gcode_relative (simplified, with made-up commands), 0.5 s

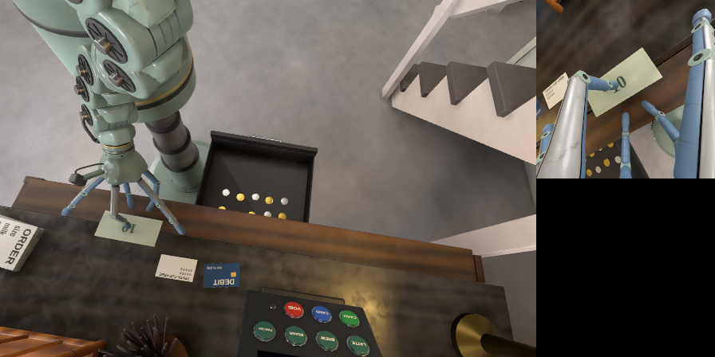R 314 -212 168, 35 -35 -87, -62 61 -49, 60, tips 0 -32 191, 138 -45 166, 22 31 191, -22 31 191, -138 -45 166. Camera 627 -88 866, -26 29 -92, 60 80 8

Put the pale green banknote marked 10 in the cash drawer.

G91 G1 X15.1 Y-13.9 Z-0.3 A-5.5 B-5.3 C0.3 S23.3
M100 (thumb) 0.0 11.1 0.0
M100 (middle) -9.1 -13.9 0.1
M100 (ring) 9.1 -13.9 0.1
